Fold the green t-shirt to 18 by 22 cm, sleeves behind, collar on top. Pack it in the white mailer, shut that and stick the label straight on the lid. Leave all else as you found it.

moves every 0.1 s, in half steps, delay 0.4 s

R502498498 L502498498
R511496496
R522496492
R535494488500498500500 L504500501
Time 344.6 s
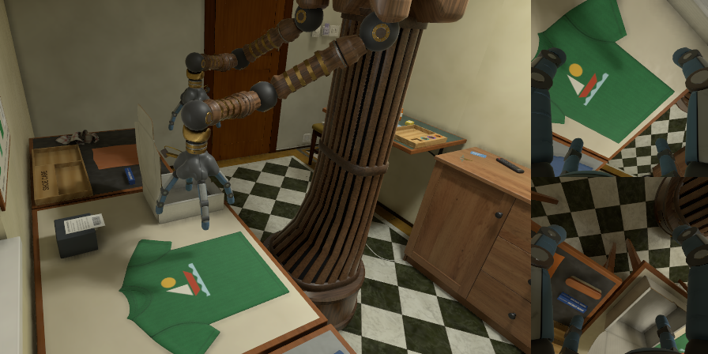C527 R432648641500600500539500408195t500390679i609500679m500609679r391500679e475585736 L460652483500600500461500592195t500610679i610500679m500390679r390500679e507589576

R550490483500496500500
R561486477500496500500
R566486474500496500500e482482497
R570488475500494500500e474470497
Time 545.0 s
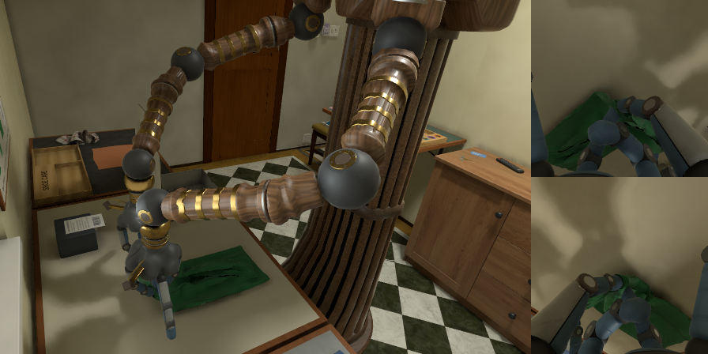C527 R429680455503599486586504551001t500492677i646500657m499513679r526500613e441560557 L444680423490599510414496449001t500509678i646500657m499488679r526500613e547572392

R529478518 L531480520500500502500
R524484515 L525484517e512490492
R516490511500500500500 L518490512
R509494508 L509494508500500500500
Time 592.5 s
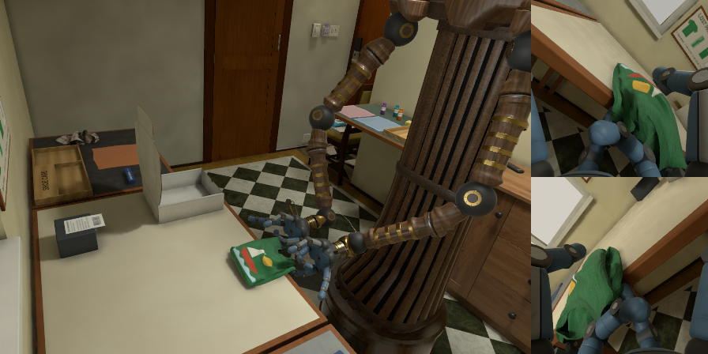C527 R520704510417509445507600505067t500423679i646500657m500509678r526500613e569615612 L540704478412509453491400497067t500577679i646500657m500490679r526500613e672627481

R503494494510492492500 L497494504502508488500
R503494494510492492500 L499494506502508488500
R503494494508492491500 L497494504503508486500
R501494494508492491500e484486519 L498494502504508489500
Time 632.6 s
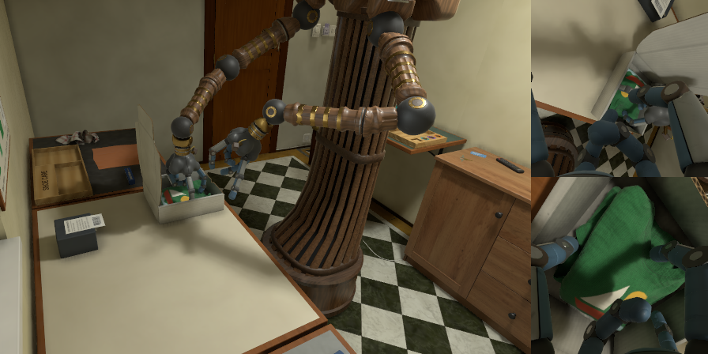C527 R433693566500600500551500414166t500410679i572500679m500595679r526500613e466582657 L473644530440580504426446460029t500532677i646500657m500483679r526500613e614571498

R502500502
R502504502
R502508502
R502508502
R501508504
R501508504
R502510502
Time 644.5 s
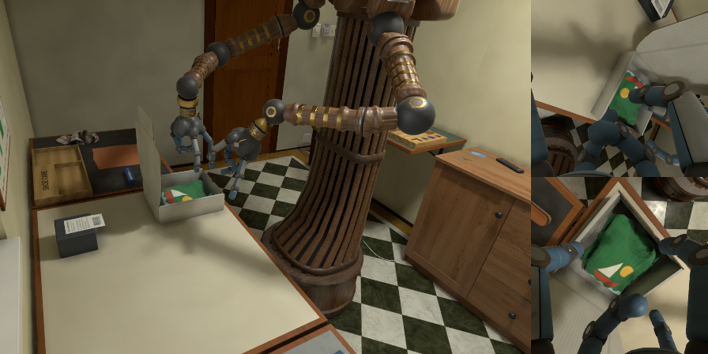C527 R437657572500600500551500414156t500414678i588500679m500590679r523500623e453572675 L473644530440580504426446460029t500532677i646500657m500483679r526500613e614571498

Rr493500510
Rr493500510
Rr492500510
Rr492500510
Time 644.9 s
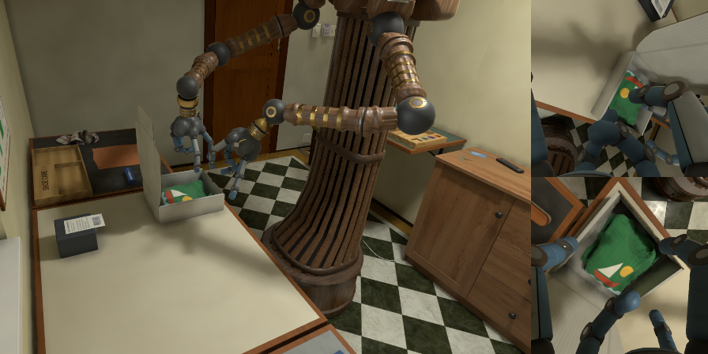C527 R437657572500600500551500414161t500409679i588500679m500590679r517500636e453572675 L473644530440580504426446460029t500532677i646500657m500483679r526500613e614571498

Ri489500500r506500499
Ri486500501r493500508
Ri495500503r491500509
Ri491500502r491500509
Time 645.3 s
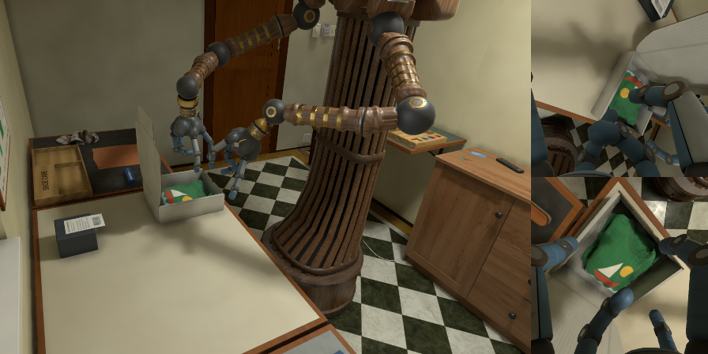C527 R437657572500600500551500414161t500409679i588500679m500590679r508500648e453572675 L473644530440580504426446460029t500532677i646500657m500483679r526500613e614571498

Ri486500500r490500509
Ri486500500r490500508
Ri486500499r489500508
Ri486500498r489500508
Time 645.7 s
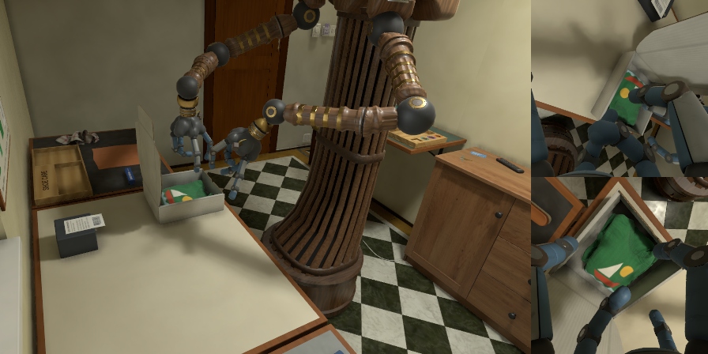C527 R437657572500600500551500414161t500409679i578500681m500590679r501500657e453572675 L473644530440580504426446460029t500532677i646500657m500483679r526500613e614571498

Ri486500498r489500507
Ri487500497r488500507
Ri487500497r488500506
Ri487500496r488500506
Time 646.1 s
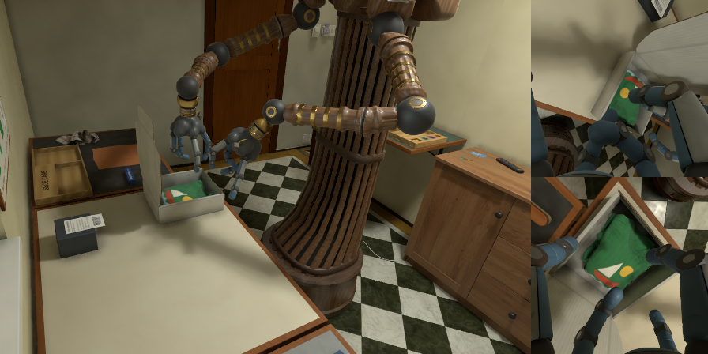C527 R437657572500600500551500414161t500409679i562500681m500590679r490500666e453572675 L473644530440580504426446460029t500532677i646500657m500483679r526500613e614571498

Ri487500496r487500505
Ri487500495r487500505
R502502502500502500500i488500495r487500504
R504506503500506500500i488500495r487500504
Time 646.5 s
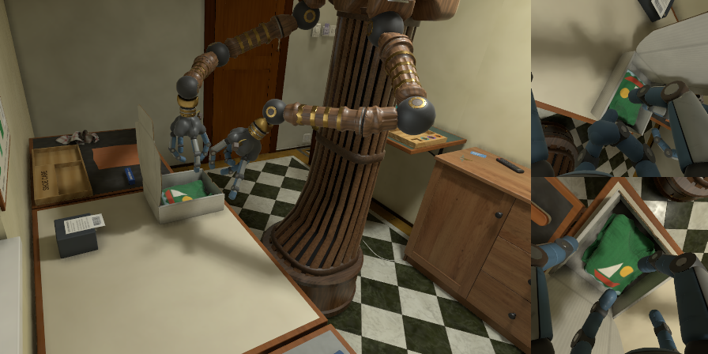C527 R437657572500600500551500414161t500409679i546500677m500590679r477500675e453572675 L473644530440580504426446460029t500532677i646500657m500483679r526500613e614571498

R506510503500508500500i488500494r487500503
R503512505500510500500i489500494r488500502
R503514505500512500500i489500493r489500501
R506516503500512500500i489500493r490500501
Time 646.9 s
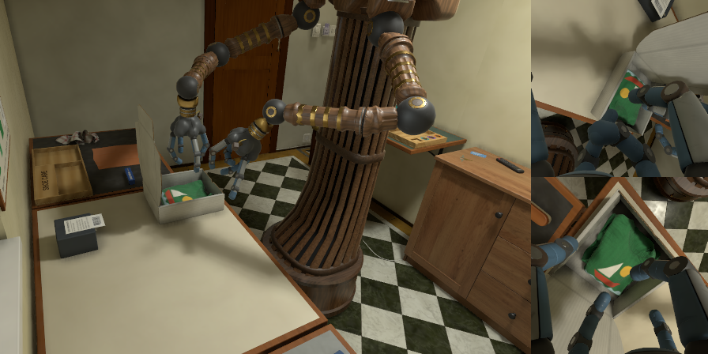C527 R437658571500600500550500413161t500409679i531500672m500590679r462500681e453573675 L473644530440580504426446460029t500532677i646500657m500483679r526500613e614571498

R507518503500514500500i490500493r490500500
R507518505500514500500i490500492r490500500
R505516505500514500500i490500492r490500500
R506516503500512500500i491500492r490500499
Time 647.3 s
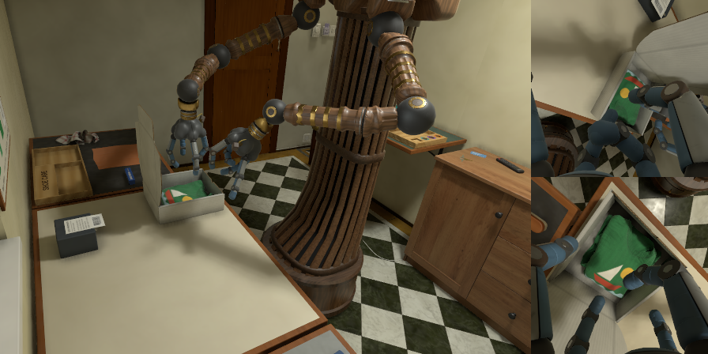C527 R438661572500600500543500410161t500409679i518500664m500590679r448500683e454575674 L473644530440580504426446460029t500532677i646500657m500483679r526500613e614571498

R506516503500512500500i491500491r490500499e506504491
R506516503500514500500i492500491r491500499
R506516503500514500500i492500491r490500499
R505518505500514500500i492500491r490500499
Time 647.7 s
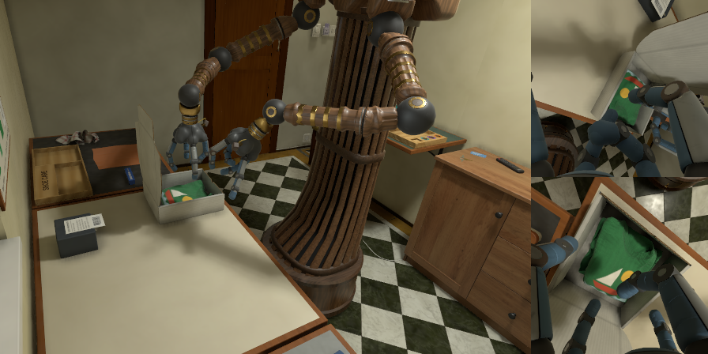C527 R439665572500600500533500405161t500409679i505500655m500590679r436500683e456578674 L473644530440580504426446460029t500532677i646500657m500483679r526500613e614571498

R505516505500514502500i493500490r490500498
R506516503500512502500i493500490r491500498
R506516503500512500500i494500490r491500498
R506514503500510500500i494500490r492500498
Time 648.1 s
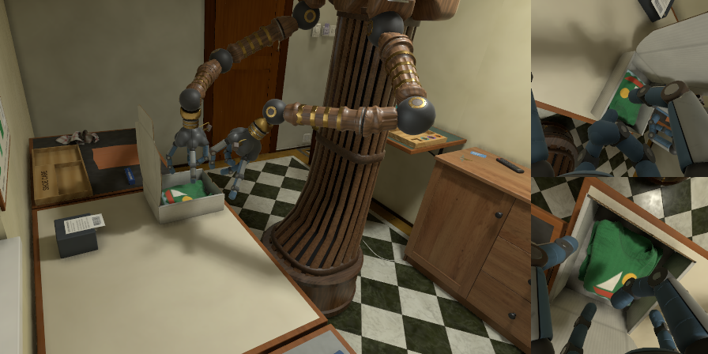C527 R440669572500600501523500403161t500409679i496500645m500590679r425500682e457580674 L473644530440580504426446460029t500532677i646500657m500483679r526500613e614571498

R506510503498508500500i495500491
R503506505498506500500i495500493
R501502504i495500494
Ri495500494
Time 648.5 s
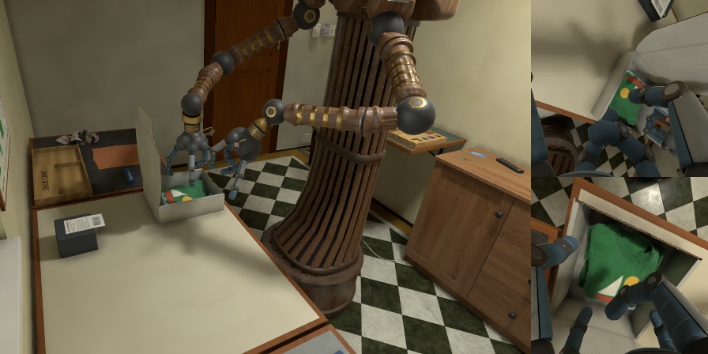C527 R441673572500600501513501401161t500409679i488500633m500590679r414500680e459582673 L473644530440580504426446460029t500532677i646500657m500483679r526500613e614571498

Ri495500494
Ri495500494
R502500502i496500493
R500506502i496500494
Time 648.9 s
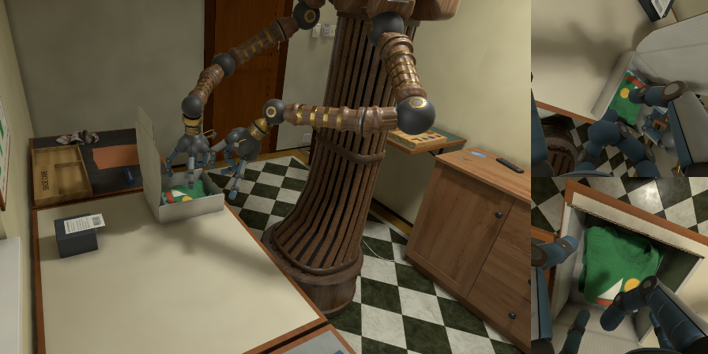C527 R441675572500600500510500400161t500409679i482500624m500590679r410500679e459583674 L473644530440580504426446460029t500532677i646500657m500483679r526500613e614571498

R500514502
R500524500
R500532500
R500534500
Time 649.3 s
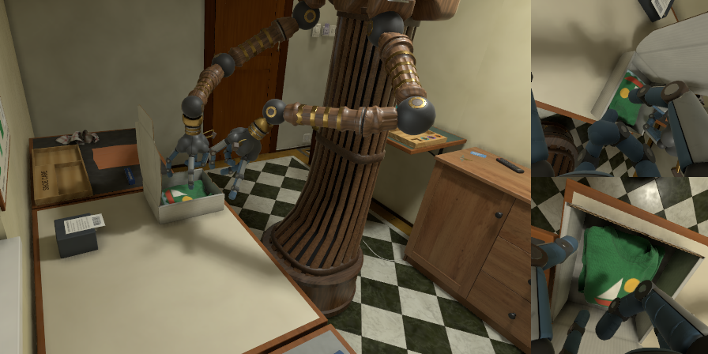C527 R442675572500600500510500400161t500409679i476500617m500590679r410500679e460584673 L473644530440580504426446460029t500532677i646500657m500483679r526500613e614571498

R498532500e510504480
R498532502e508502479
R500532502
R500534500
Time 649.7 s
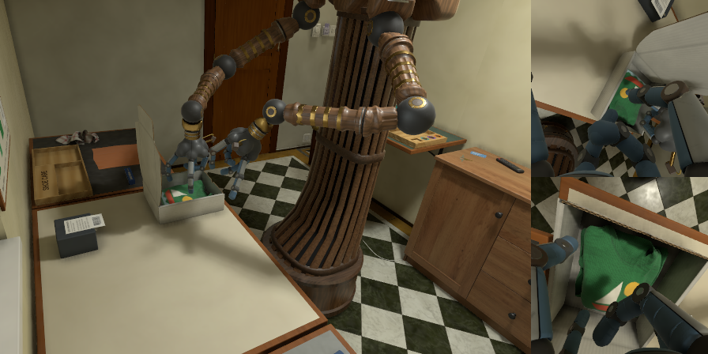C527 R441681572500600500510500400161t500409679i474500614m500590679r410500679e462586671 L473644530440580504426446460029t500532677i646500657m500483679r526500613e614571498

R498532500
R500526500
R502518502
R500508502
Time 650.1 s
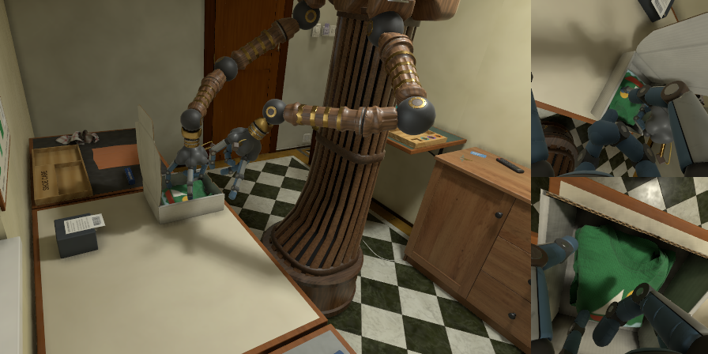C527 R441689571500600500510500400161t500409679i474500614m500590679r410500679e464587668 L473644530440580504426446460029t500532677i646500657m500483679r526500613e614571498

hold
R501498504
hold
hold
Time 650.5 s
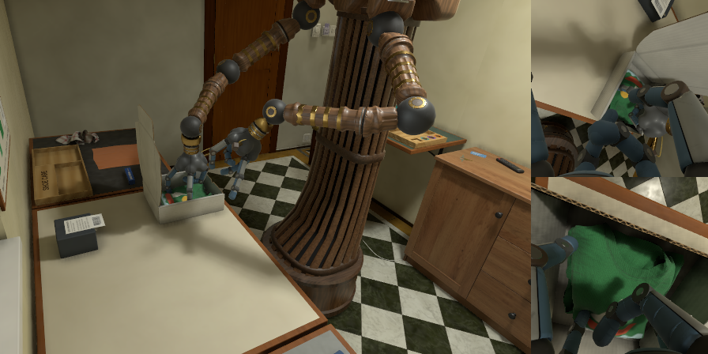C527 R440694571500600500510500400161t500409679i474500614m500590679r410500679e466589666 L473644530440580504426446460029t500532677i646500657m500483679r526500613e614571498

R502500502
R502502502
R502504502
R502508502
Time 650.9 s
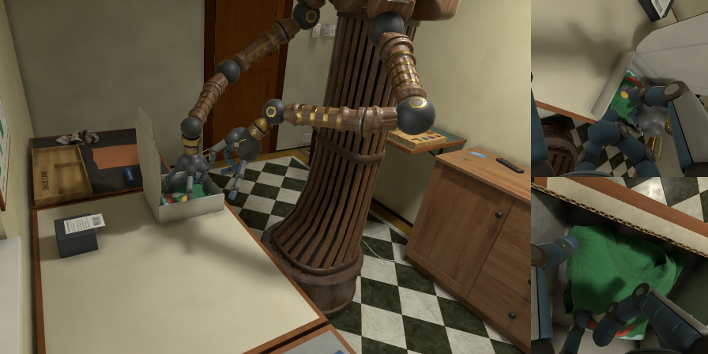C527 R440694571500600500510500400161t500409679i474500614m500590679r410500679e466589667 L473644530440580504426446460029t500532677i646500657m500483679r526500613e614571498

R501508504
R501508504500500500500
R502510502
R504510503
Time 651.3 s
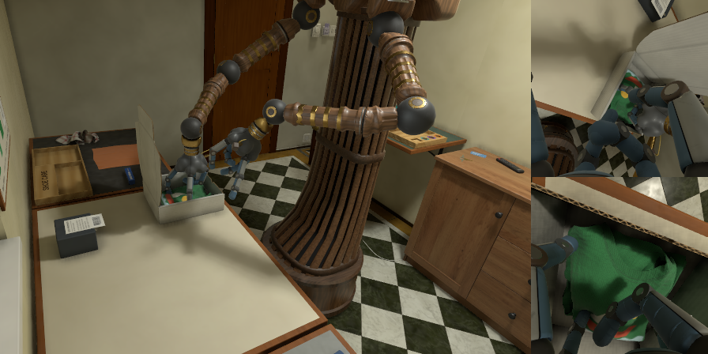C527 R440696571500600500510500400161t500409679i474500614m500590679r410500679e466589666 L473644530440580504426446460029t500532677i646500657m500483679r526500613e614571498

R504508503
R501508504
R501498504500500498500
hold
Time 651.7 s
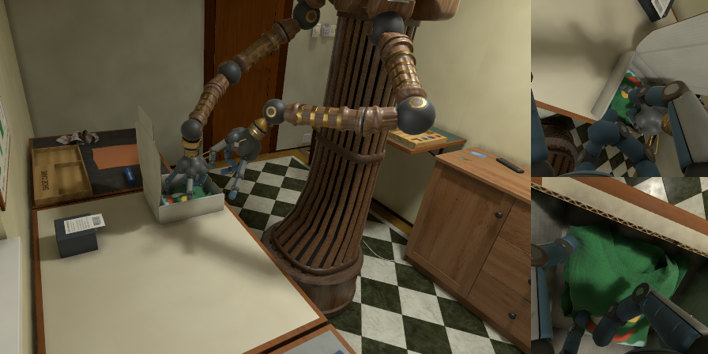C527 R440697571499600500510500400161t500409679i474500614m500590679r410500678e467590666 L473644530440580504426446460029t500532677i646500657m500483679r526500613e614571498

hold
R502500502
hold
hold
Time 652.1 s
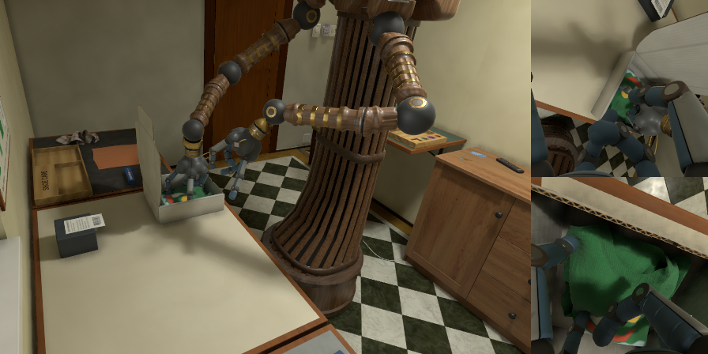C527 R440697571498600500510500400161t500409679i474500614m500590679r410500678e467590666 L473644530440580504426446460029t500532677i646500657m500483679r526500613e614572498

hold
Rt500520500
R502500502501500496500
Rt500517500
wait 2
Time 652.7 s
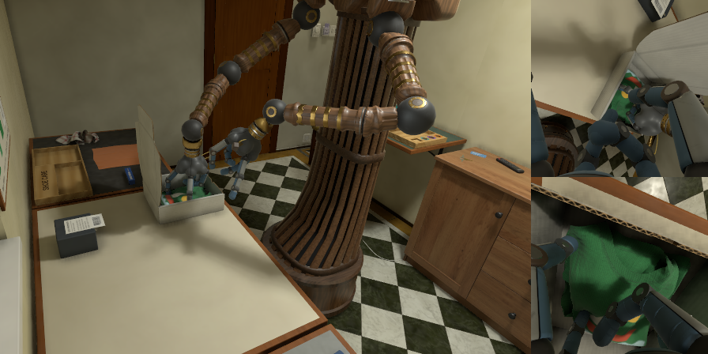C527 R440697571498600500510500400160t500410679i474500614m500590679r410500678e467590666 L473644530440580504426446460029t500532677i646500657m500483679r526500613e614571498

hold
hold
hold
hold
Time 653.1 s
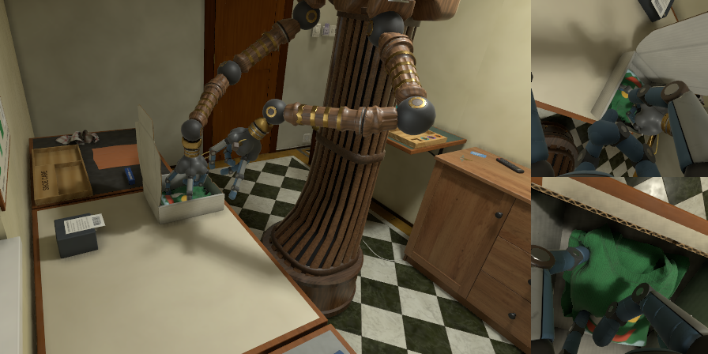C527 R440697571499600501509501400141t500429679i474500614m500590679r410500678e467590665 L473644530440580504426446460029t500532677i646500657m500483679r526500613e614571498

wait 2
R498502502
R496502501498500498500
R494500499
R494502499
R494502499
R494500499499498496500
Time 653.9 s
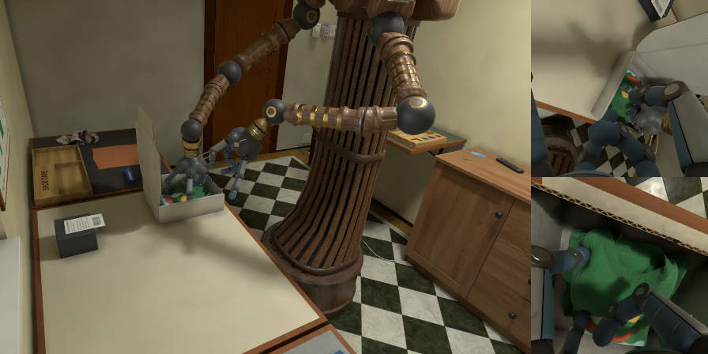C527 R440697571499600500509500400141t500429679i474500614m500590679r411499678e467590665 L473644530440580504426446460029t500532677i646500657m500483679r526500613e614571498

R496500501
R498502502
hold
hold
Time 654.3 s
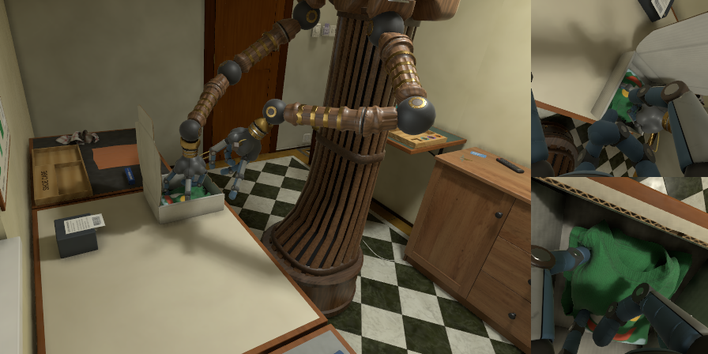C527 R438697570499600500510500400141t500429679i474500614m500590679r412499679e467589664 L473644530440580504426446460029t500532677i646500657m500483679r526500613e614571498

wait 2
R499494504
R499486504
R500474502
R500464502
R501458504
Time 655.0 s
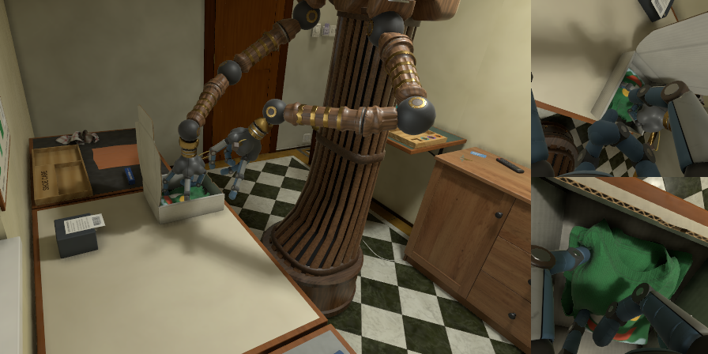C527 R438697570500600500510500400141t500429679i474500614m500590679r412499679e467589664 L473644530440580504426446460029t500532677i646500657m500483679r526500613e614571498

R502458502
R500466502
hold
R501496504
